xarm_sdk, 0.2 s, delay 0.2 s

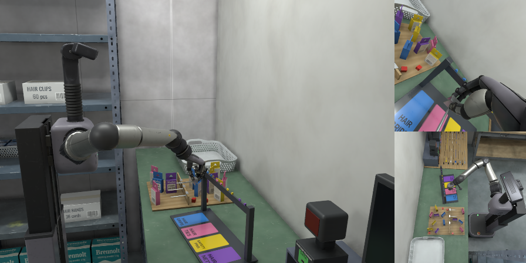R 519 -205 207, 0 1 -100, 99 11 0, 7, tips 12 28 104, 21 48 106, 6 48 105, -8 35 47. Base. Camera 254 -1393 721, 21 94 -26, 98 -22 1
arm.set_servo_cartesian([518.9, -205.1, 206.8, 180.0, -0.5, 96.4])
arm.set_gripper_position(73)
arm.move_thumb(12.4, 28.4, 104.3)
arm.move_index(20.6, 47.7, 105.7)
arm.move_middle(5.7, 48.2, 105.3)
arm.move_ring(-8.4, 35.4, 46.9)
base.move(0.0, 0.0, 0.0)

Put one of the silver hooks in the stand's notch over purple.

arm.set_servo_cartesian([577.8, -334.2, 232.2, 179.9, -0.3, 98.8])
arm.set_gripper_position(0)
arm.move_thumb(13.6, 41.2, 100.2)
arm.move_index(19.1, 41.1, 103.5)
arm.move_middle(5.1, 42.2, 102.4)
arm.move_ring(-8.4, 35.1, 47.6)
